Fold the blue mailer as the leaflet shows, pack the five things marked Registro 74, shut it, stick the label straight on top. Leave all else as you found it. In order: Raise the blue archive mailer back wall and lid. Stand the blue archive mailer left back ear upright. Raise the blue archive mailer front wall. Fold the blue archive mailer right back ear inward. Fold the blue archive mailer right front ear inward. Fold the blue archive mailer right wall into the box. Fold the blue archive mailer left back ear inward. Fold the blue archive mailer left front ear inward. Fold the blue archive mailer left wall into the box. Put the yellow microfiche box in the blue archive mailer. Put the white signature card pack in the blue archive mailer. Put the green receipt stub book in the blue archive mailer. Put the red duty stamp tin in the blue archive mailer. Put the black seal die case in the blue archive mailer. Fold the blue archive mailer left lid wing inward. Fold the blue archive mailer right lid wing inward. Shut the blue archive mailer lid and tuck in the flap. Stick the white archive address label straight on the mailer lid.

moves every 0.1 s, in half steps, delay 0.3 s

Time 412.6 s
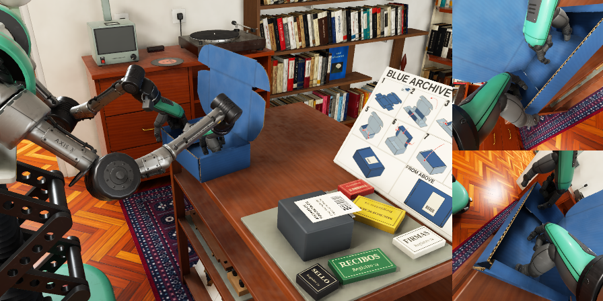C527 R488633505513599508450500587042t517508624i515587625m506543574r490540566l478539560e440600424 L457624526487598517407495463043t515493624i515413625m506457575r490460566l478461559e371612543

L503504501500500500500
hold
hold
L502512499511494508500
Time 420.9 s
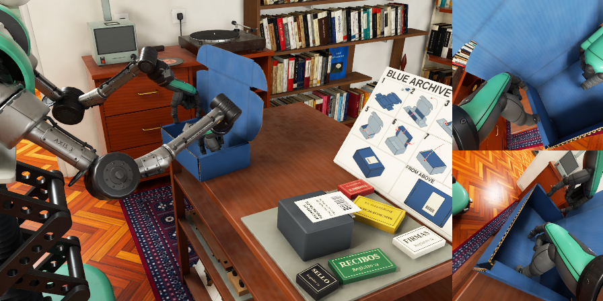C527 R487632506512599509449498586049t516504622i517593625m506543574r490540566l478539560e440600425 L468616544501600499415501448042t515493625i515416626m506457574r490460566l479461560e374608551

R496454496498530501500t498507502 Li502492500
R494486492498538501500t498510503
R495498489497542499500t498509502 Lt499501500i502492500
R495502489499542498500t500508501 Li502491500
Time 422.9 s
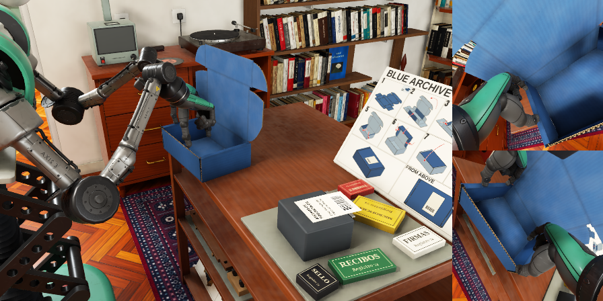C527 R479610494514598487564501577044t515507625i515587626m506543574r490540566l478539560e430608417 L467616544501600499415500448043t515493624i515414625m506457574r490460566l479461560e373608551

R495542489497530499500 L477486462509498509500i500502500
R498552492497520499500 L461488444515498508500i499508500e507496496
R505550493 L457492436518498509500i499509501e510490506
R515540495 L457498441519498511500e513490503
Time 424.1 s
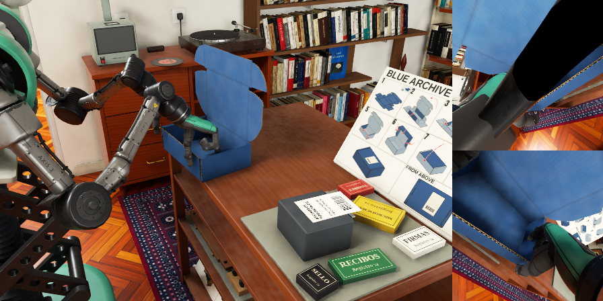C527 R483623489509598481587502549044t515507625i515587626m506543574r490540566l478539560e424611416 L455619527488598516417498445043t515493624i515413626m506457574r490460566l479461560e376607549

L503506514
hold
hold
hold
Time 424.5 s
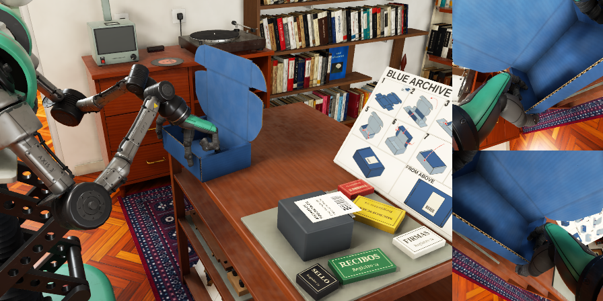C527 R483623489509598481587502549044t515507625i515587626m506543574r490540566l478539560e424612416 L456624532487598516416498445043t515493624i515413626m506457574r490460566l479461560e373608550

hold
hold
L497498499
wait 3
R482500509500508500500 L494498514500508500500
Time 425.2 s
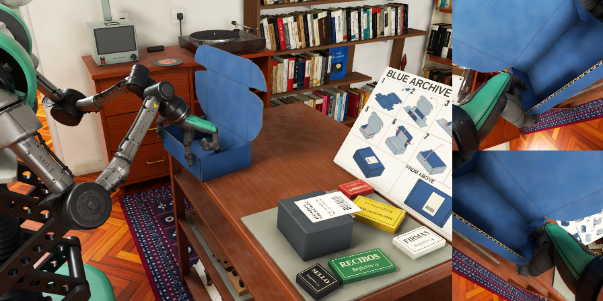C527 R483623489509598481587502549044t515507625i515587626m506543574r490540566l478539560e424612416 L456624533487598516416498445043t515493624i515413626m506457574r490460566l479461560e373608550

R464498518500516500500 L488498530500516500500
R453496523500518500500 L484498539500518500500
R458496523499518498500 L485498537498518501500
R473498513500512500500 L491498522
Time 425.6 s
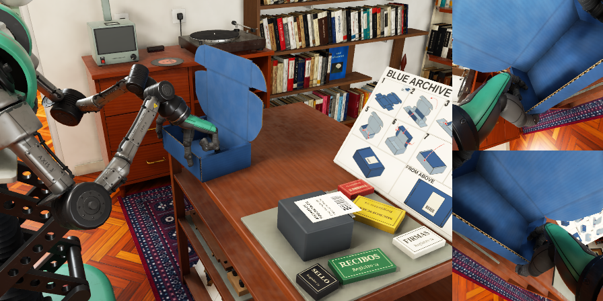C527 R482624490508598481588502547044t515507625i515587626m506543574r490540566l478539560e424612417 L456623533488598517415498447043t515493624i515413626m506457574r490460566l479461560e372608551

hold
L500500500500502500500
R500500500500500500500
hold
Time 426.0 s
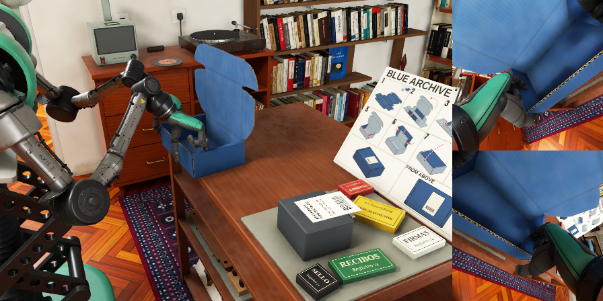C527 R474623494507598480593501537044t515507625i515587626m506543574r490540566l478539560e421613422 L453623540489598518410498457043t515493624i515413626m506457574r490460566l479461560e366608557

hold
B501500500
B503499500
B505499500
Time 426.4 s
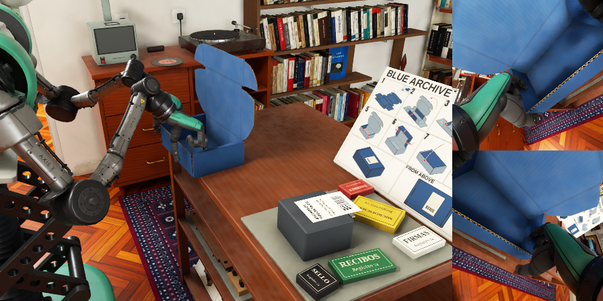C527 R474623494506598480593501536044t515507625i515587626m506543574r490540566l478539560e421613423 L453623540489598518409498458043t515493624i515413626m506457574r490460566l479461560e366608557

B506498500
B507498500
B508497500
Lt501500500 B509497500
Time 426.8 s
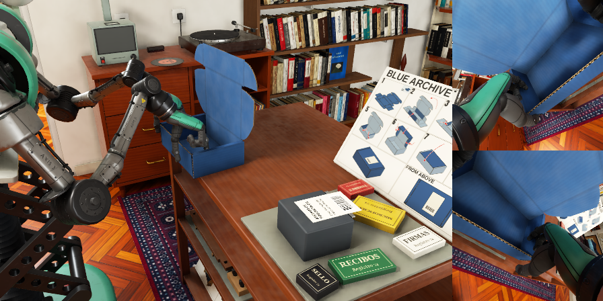C527 R475623494506598480593501537044t515507625i515587626m506543574r490540566l478539560e422613423 L454623540490598518410498457043t515493624i515413626m506457574r490460566l479461560e367608557

B509497500
B510497500
B511496500
B511496500
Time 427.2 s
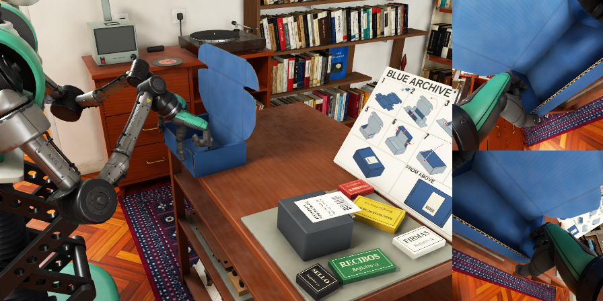C527 R478623494506598480593501537044t515507625i515587626m506543574r490540566l478539560e425613423 L457623541490598518410498457043t515493624i515413626m506457574r490460566l479461560e370608557

R502500499 B510497500
B510497500
B509497500
B508497500
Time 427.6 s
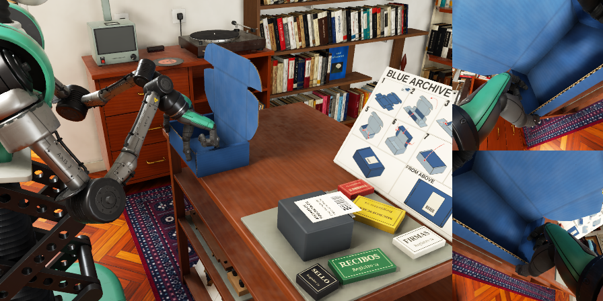C527 R482623495506598480593501537044t515507625i515587626m506543574r490540566l478539560e430613424 L462623541489598518410498457044t515494624i515413626m506457574r490460566l479461560e375608558

B507498500
B507498500
B505498500
B503499500
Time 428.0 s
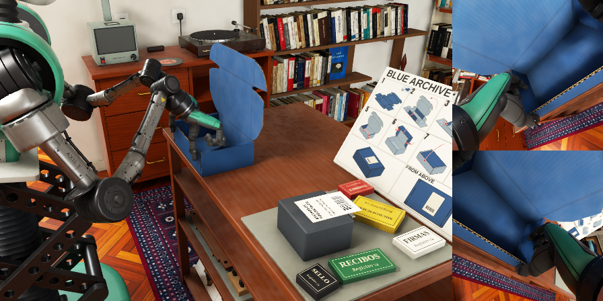C527 R486623495506598480593502537044t515506625i515587626m506543574r490540566l478539560e434613424 L466623542489598518410498457044t515494624i515413626m506457574r490460566l479461560e378608558

hold
B501500500
B502499500
B504499500
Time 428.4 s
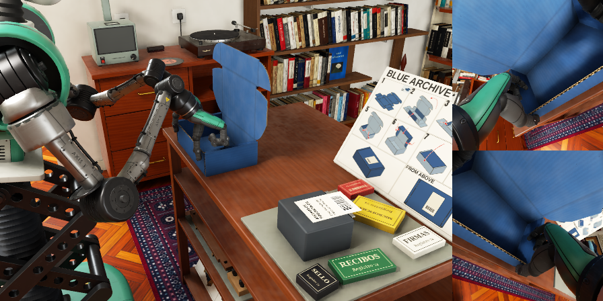C527 R489623495506598480593502537044t515506625i515587626m506543574r490540566l478539560e436613424 L468623542489598518410498457044t515494624i515413626m506457574r490460566l479461560e381608559

B505498500
B506498500
B507497500
B509497500
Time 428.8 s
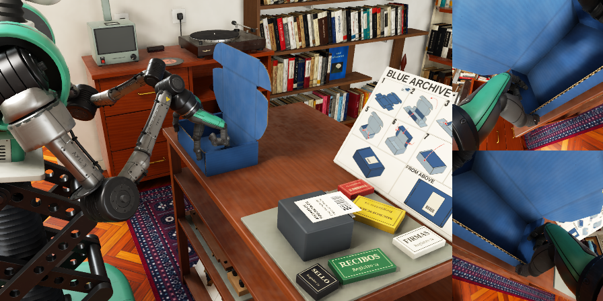C527 R489623496506598480593501537044t515506625i515587626m506543574r490540566l478539560e437613424 L469623542490598518410498457044t515494624i515413626m506457574r490460566l479461560e381608559

B510497500
B510497500
B510497500
B510497500
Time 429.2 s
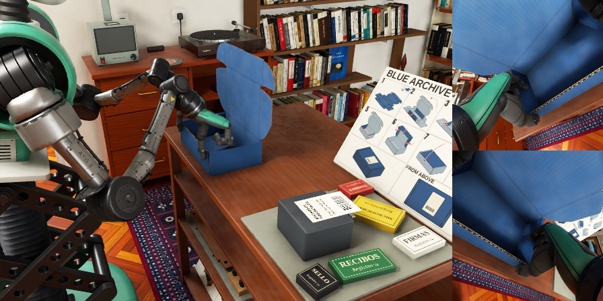C527 R492623496506598480593501537044t515506625i515587626m506543574r490540566l478539560e440613425 L472623542490598518410498457044t515494624i515413626m506457574r490460566l479461560e385608559

B510497500
B510496500
B509497500
B508498500
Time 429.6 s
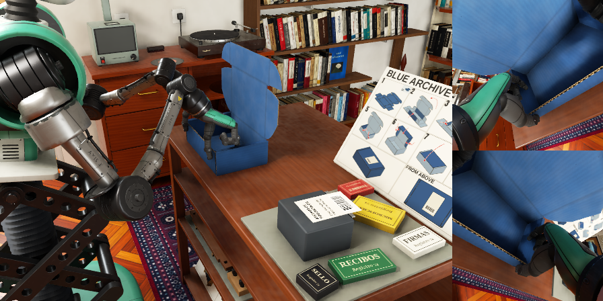C527 R497623496506598480593501537044t515506625i515587626m506543574r490540566l478539560e444613425 L476623543489598518410498457044t515494624i515413626m506457574r490460566l479461560e389608560

B506498500
B505498500
hold
B502500500
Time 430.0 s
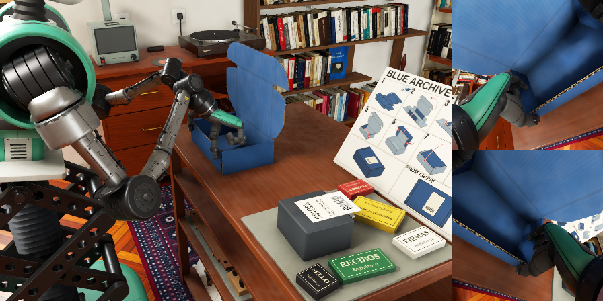C527 R501623497506598480593502537044t515506625i515587626m506543574r490540566l478539560e448613426 L480623543489598518410498457044t515494624i515413626m506457574r490460566l479461560e393608560

B504498500
B512496500
B521493500
B529491500
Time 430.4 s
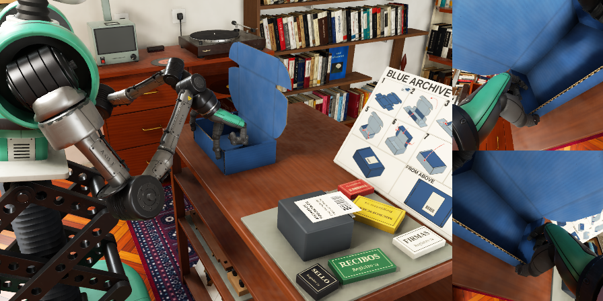C527 R502623497506598480593502537044t515506625i515587626m506543574r490540566l478539560e449613426 L482623543489598518410498457044t515494624i515413626m506457574r490460566l479461560e394608560

B533489500
B533489500
B530490501
B523493501
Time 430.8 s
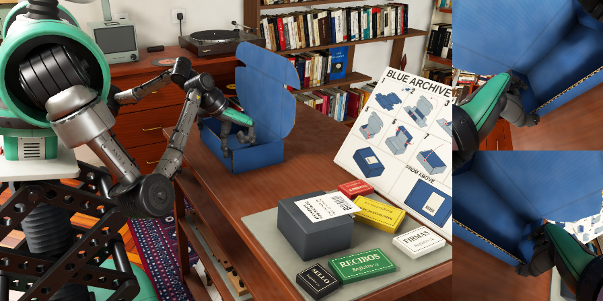C527 R509623498506598480593501537044t515506625i515587626m506543574r490540566l478539560e457613427 L489623544490598518410498457044t515494624i515413626m506457574r490460566l479461560e402608561

B514496500
hold
hold
hold
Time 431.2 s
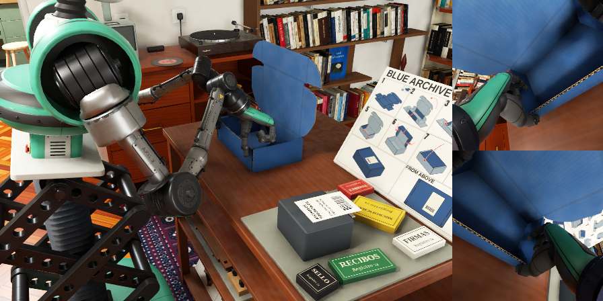C527 R523623499506598480593502537044t515506625i515587626m506543574r490540566l478539560e470613428 L502623546489598518410498457044t515494624i515413626m506457574r490460566l479461560e414608563

hold
hold
R491456504 L495460494500498500500
R486414503500498500500e533480526 L489422492499496498500
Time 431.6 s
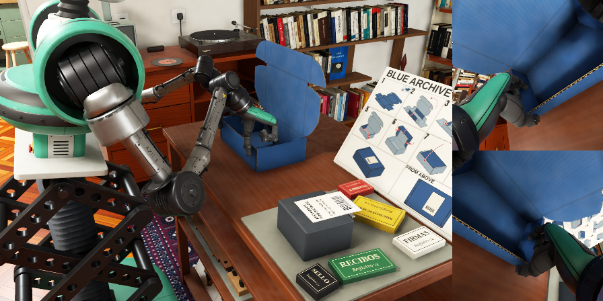C527 R523623500506598480593501537044t515506625i515587626m506543574r490540566l478539560e471613428 L503623546490598518410498457044t515494624i515413626m506457574r490460566l479461560e416608563

R504400485503494501500e545472513 L485406510493500495500
R533420459504490503500e549470482 L480420537483504493500
R560450437504486504500e537478453 L476446559475506490500
R573476423504482504500 L472470570470506488500
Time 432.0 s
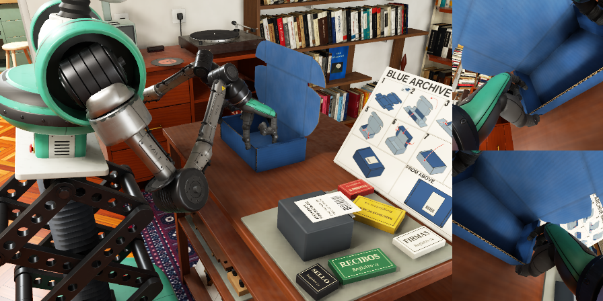C527 R522615500507598481593501537044t515506625i515587626m506543574r490540566l478539560e474612431 L502616545490598517410498456044t515494624i515413626m506457574r490460566l479461560e419607562

R579494416507480505500 L469484573468508489500
R580500413507480505500t500495500i500505500 L468484574467508487500
R580502413506482504500t500490500i500511500 L470484575469508487500
R580502413506482504500t500486500i500512500 L470486575469508487500
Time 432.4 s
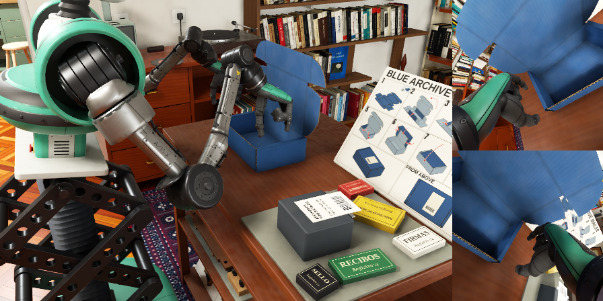C527 R532604489506598484589502546044t515506625i515587626m506543574r490540566l478539560e481607424 L498604555497600502408498460044t515494624i515413626m506457574r490460566l479461560e413606567

R578502414508482503500i500510499 L470488575467508487500
R580502413508480503500 L470488575467508487500
R580502413506480504500 L470488575467508487500
R581502415506482504500 L472488570470506488500
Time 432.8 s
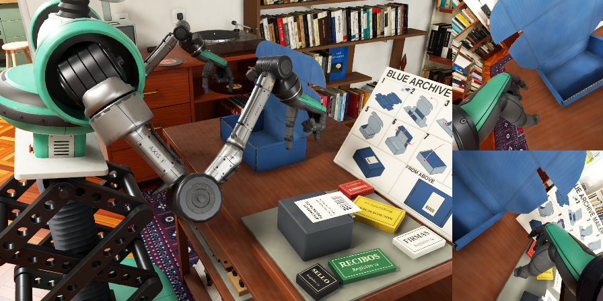C527 R548604472504599489582503558058t515497625i515597626m506543574r490540566l478539560e482605412 L492601569505598480406498466044t515494624i515413626m506457574r490460566l479461560e401607569

R579502416506482504500 L482492545480504492500
R578502414508482503500
R580500413508480503500 L500500500
R573502419506482504500
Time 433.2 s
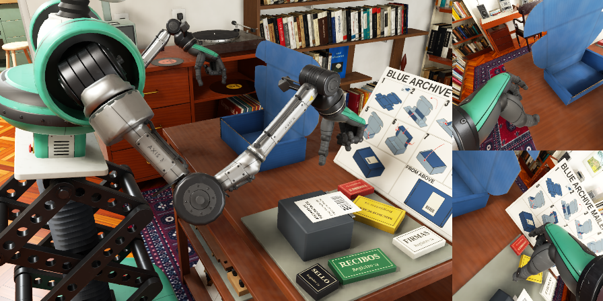C527 R565605455503600494573502569065t515492624i515600626m506543574r490540566l478539560e485600405 L486598583512590458404499472044t515494624i515413626m506457574r490460566l479461560e397608570

R548500449504488503500 L500500500
R517500480
R500500500499500498500
hold
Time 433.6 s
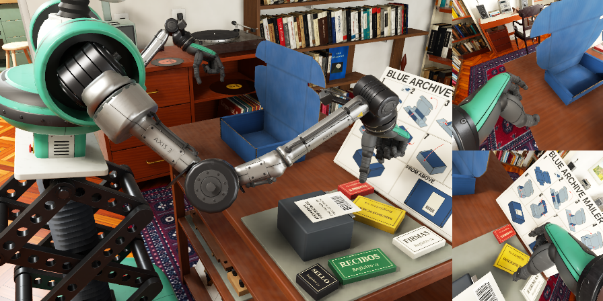C527 R580605438500600500563500578065t515492624i515600626m506543574r490540566l478539560e493590403 L485598585513588455404500472044t515494624i515413626m506457574r490460566l479461560e397607570

hold
R498536501
R496574504
R493596504
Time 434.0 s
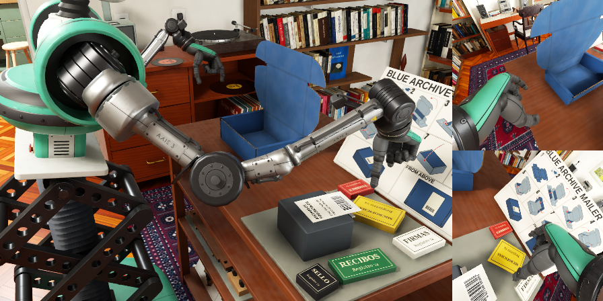C527 R583605436500600500561500579065t515492624i515600626m506543574r490540566l478539560e494588403 L485598585513588455404500472044t515494624i515413626m506457574r490460566l479461560e397607570

R495588503
R496574502
R496560502
R498546501
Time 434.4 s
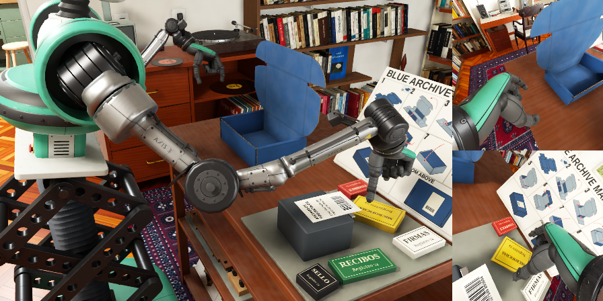C527 R582619436500600500561500579065t515492624i515600626m506543574r490540566l478539560e490594403 L485598585513588455404500472044t515494624i515413626m506457574r490460566l479461560e397607570

R499536498
R500520500
hold
hold
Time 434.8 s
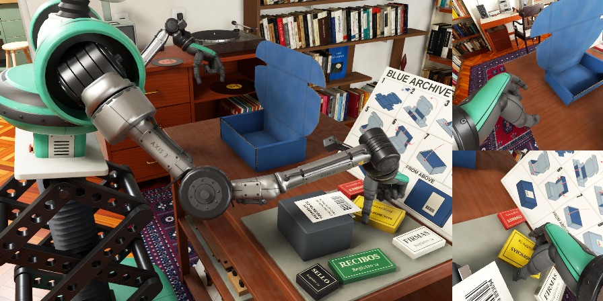C527 R582630437500600500561500579065t515492624i515600626m506543574r490540566l478539560e488596404 L485598585513588455404500472044t515494624i515413626m506457574r490460566l479461560e397607570

Rt500503500i500499500
Rt500505500i500497500
Rt500505500
Rt500505500
Rt500505500i500501499
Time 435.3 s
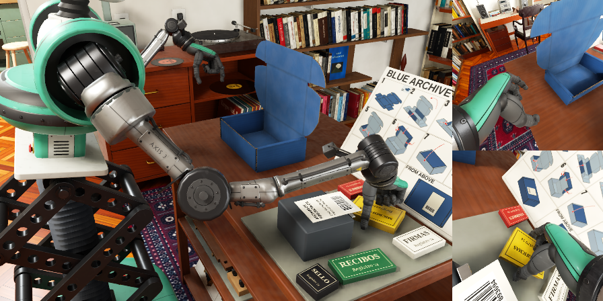C527 R582633437500600500562500579064t515492624i515600626m506543574r490540566l478539560e488597404 L485598585513588455404500472044t515494624i515413626m506457574r490460566l479461560e397607570

Rt499506500i500505499
R499502498t499506500
Rt500506500
Rt500506500
Rt500506500
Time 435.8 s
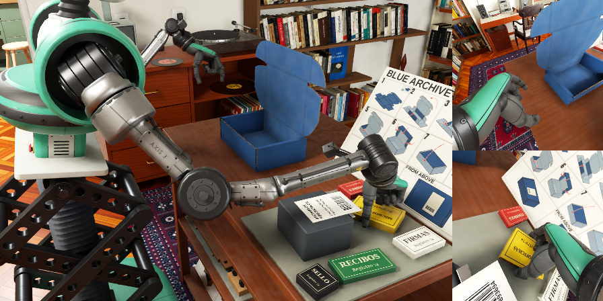C527 R582633437500600500562499579056t515500624i515598626m506543574r490540566l478539560e488597404 L485598585513588455404500472044t515494624i515413626m506457574r490460566l479461560e397607570

Rt500503501i500501500
Rt500512501i500491502m500500498r500500499l501500499
Rt501522499i501480503m500500497r500500497l501500497
Rt501530498i501473503m500500497
Rm500500497r500500497
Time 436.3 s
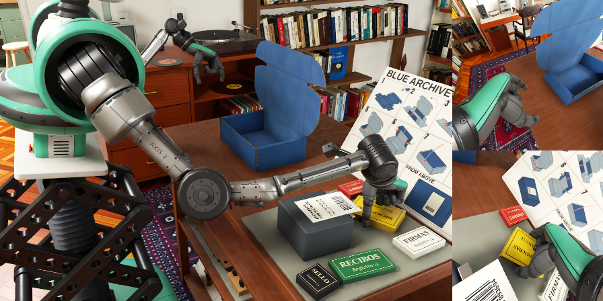C527 R582633436500600500562500579054t515502624i515600625m506543574r490540566l478539560e488597404 L485598585513588455404500472044t515494624i515413626m506457574r490460566l479461560e397607570

Rt501527496i501474501m500500497r500500497l501500497
Rm500500497
Rm500500497r500500497
Rm500500497r500500497l500500498
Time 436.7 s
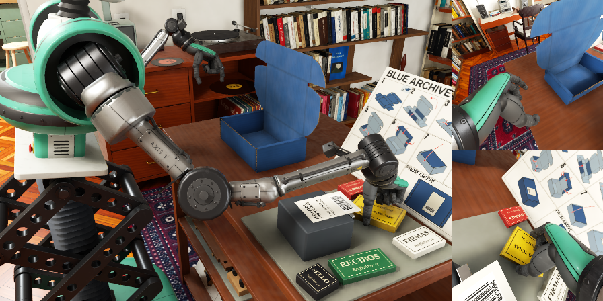C527 R582632437500600500562500579048t515507625i515595627m506543571r490540563l479539557e488597404 L485598585513588455404500472044t515494624i515413626m506457574r490460566l479461560e397607570

hold
R499478498m500500497r500501498l500501498
R499436498
R498396505
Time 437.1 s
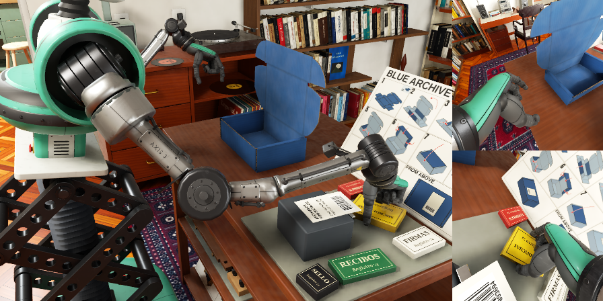C527 R582632437500600501561499579047t515508624i515595626m506543567r491540559l479539554e488597404 L485598585513588455404500472044t515494624i515413626m506457574r490460566l479461560e397607570

R491382513500502500500t502527497m500501498r499501499l500501499
R474400533500506500500e509492504
R455426554500510500500e494512510
R437458576501512502500m500501499r500501499l500501499
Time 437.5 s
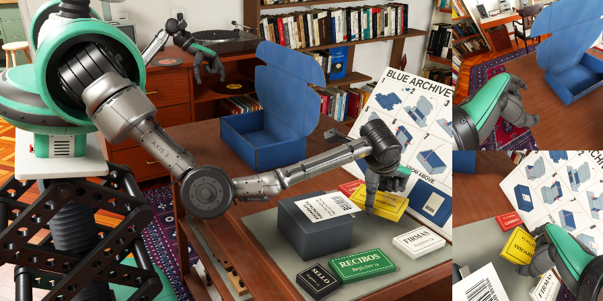C527 R582622437500600500562500579047t515507624i515595626m506543564r491541558l479540552e489594403 L486598585513588455404500472044t515494624i515413626m506457574r490460566l479461560e397607570

R429482587499512503500
R426494590498514501500
R426498590500514500500
R426498590501514502500
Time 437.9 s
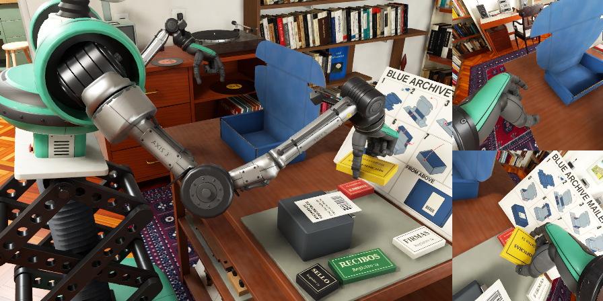C527 R573606447501600500566499575048t515507624i515595626m506545563r490541557l479541551e488596404 L485598585513588455404500472044t515494624i515413626m506457574r490460566l479461560e397607570

R428500589501514502500
R429500591500514500500
R433500594500512500500
R437498598500512500500
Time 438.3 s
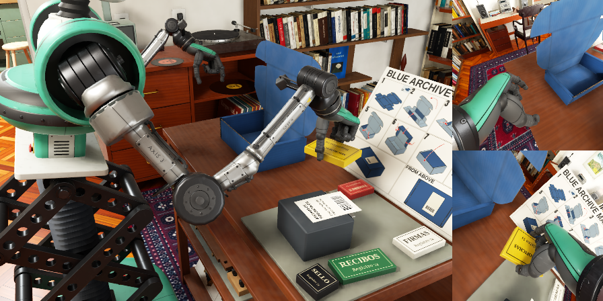C527 R558605465500600500573500568048t515507624i515595626m506545562r490542556l478542551e483602408 L485598585513588455404500472044t515494624i515413626m506457574r490460566l479461560e397607570

R443498602500512500500
R449498604500512500500
R452498605500512500500
R452498605500512500500e506494571
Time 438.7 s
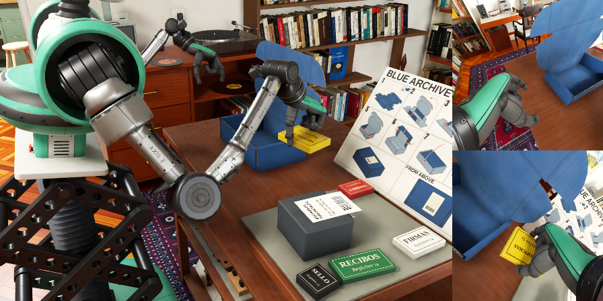C527 R545605484500600500580500561048t515507624i515595626m506545562r490542556l478542551e481606417 L485598585513588455404500472044t515494624i515413626m506457574r490460566l479461560e397607570

R452498606500512500500e523480555
R454498605500514500500e538464546
R453500604500514500500e544454547
R454510601502512499500e537452548
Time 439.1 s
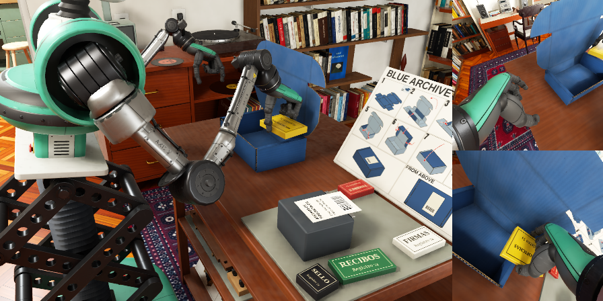C527 R535605505500600500585500553048t515507624i515595626m506545562r490542556l478542551e482606431 L485598585513588455404500472044t515494624i515413626m506457574r490460566l479461560e397607570

R457526597502510499500e530456547
R465554578503510501500e514474538
R477582552e492502520
R487598524e480522501
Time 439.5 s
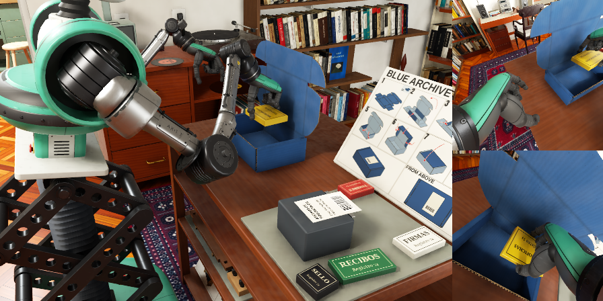C527 R525606526500600499589500545048t515507624i515595626m506545562r490542556l478542551e490598441 L485598585513588455404500472044t515494624i515413626m506457574r490460566l479461560e397607570

R495592507500500500500
R499578498
R499560498
R499538498t501514500i501488502
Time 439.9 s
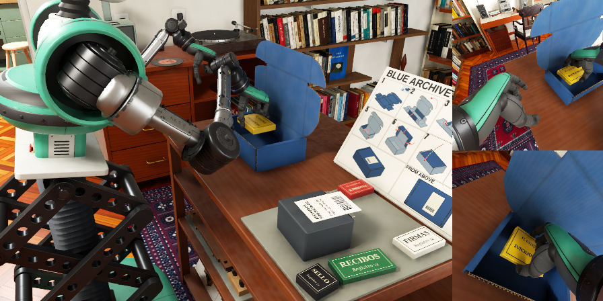C527 R520621539500600500591500541048t515507624i515595626m506545562r490542556l478542551e490596446 L485598585513588455404500472044t515494624i515413626m506457574r490460566l479461560e397607570

R499518498t500501500i500499500
Rt500499500i500501500
Rt500499500i500502500
Rt500498500i500502500
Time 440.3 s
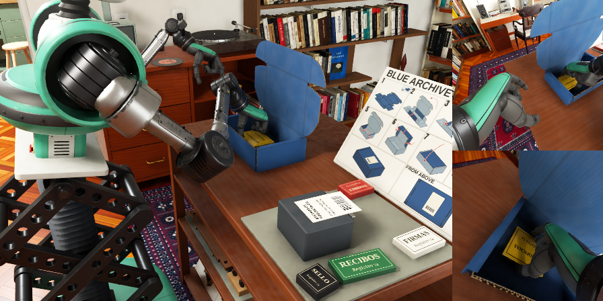C527 R520633539500600500591500541048t515507624i515595626m506545562r490542556l478542551e487600444 L485598585513588455404500472044t515494624i515413626m506457574r490460566l479461560e397608570

Rt500498500i500502500
Rt500490499i501506498m500499504r500500503l500499503
Rt500485499i501507498m500498507r500499504
Rt500485499i501509497m500499508r500497505l501498506
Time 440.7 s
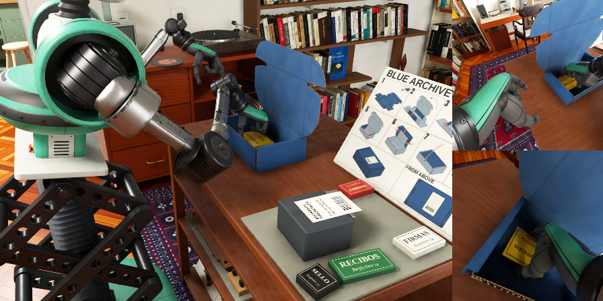C527 R520633539500600500591500541053t515504624i514598626m506545562r490542556l478542551e487600444 L485598585513588455404500472044t515494624i515413626m506457574r490460566l479461560e397607570

Rt500495500i501508497m500499507r500499506l500499504
Rt500502501i500499500m500500506r500500506l501499505
Rt500508502i500495502
Rt500516503i500487503m500500499r500501500l501500500
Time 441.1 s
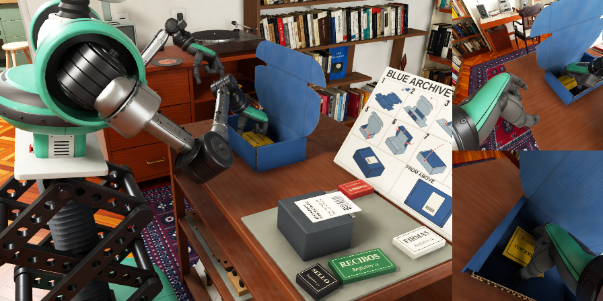C527 R520634539500600500591500541070t515489623i515605624m506543570r490540561l479540555e487600444 L485598585513588455404500472044t515494624i515413626m506457574r490460566l479461560e397608570

Rt500524503i500479504m500500497r500500497l500500497
Rt500523502i500479504
R500496500t500512500i500489502m500500497r500500497
R500460500t501507500i501494501m500500497r500500497l501501498
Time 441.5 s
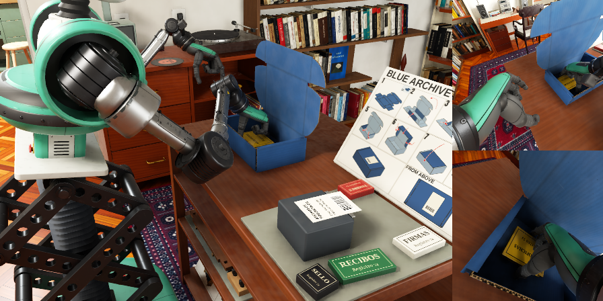C527 R520634539500600500591500541059t515497625i515599626m506543573r490541565l479540558e487600444 L485598585513588455404500472044t515494624i515413626m506457574r490460566l479461560e397608570

R502416499500502500500i500495501m500500497l501501498
R504386494502504499500t500502500i500503499m500500497r500500497l501501498e527466513
R506388481500506500500t500501500i500505499m500500497l500500498e531462509
R520406454500516500500i500505499m500501498r499501498e540458487
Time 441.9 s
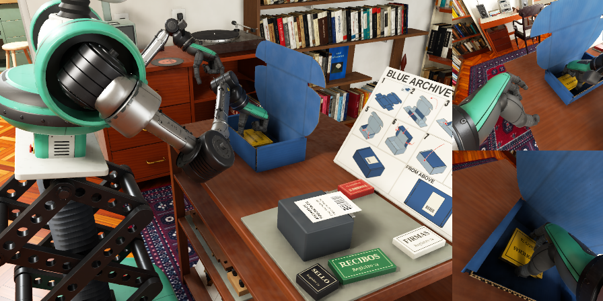C527 R520629539500600500591500541052t515501625i516592627m506543569r490541561l479540555e487600444 L485598585513588455404500472044t515494624i515413626m506457574r490460566l479461560e397608570

R532432430498526501500t500502500i500501500m500501500r499501500l500500501e535468467
R542464410498536501500t500510501i500490502e523486453
R544486400498538501500t500497499i500503499m500500508r500499508l500499507
R544498395498540501500t500498499i500503498
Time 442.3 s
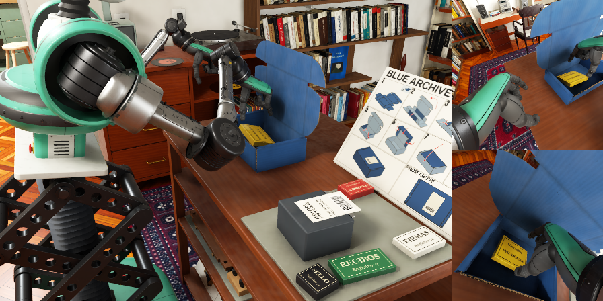C527 R522608533501600501594499533054t515501625i515597627m506544566r490541558l479540553e493593445 L485598585513588455404500472044t515494624i515413626m506457574r490460566l479461560e397607570

R546498395500540500500
R546500395500540500500i500499499
R546502395498540501500t500499500i500497500
R545502397498540501500t500510500i500489501m500500499r500500498l501500499e502496445
